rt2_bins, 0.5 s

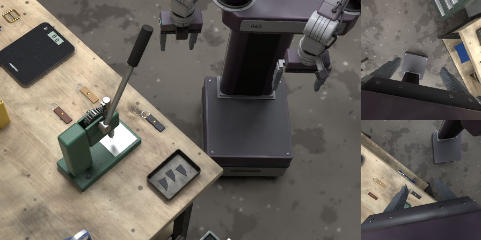R 284 -368 251, -10 -4 -99, -11 99 -3, 72. L 405 -28 237, 0 0 -100, 0 -100 0, 110. Camera 1239 -423 1528, -48 4 -87, 0 100 5

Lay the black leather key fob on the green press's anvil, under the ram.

0 181 111 80 114 175 175 148 129 128 128 128 128 128 0
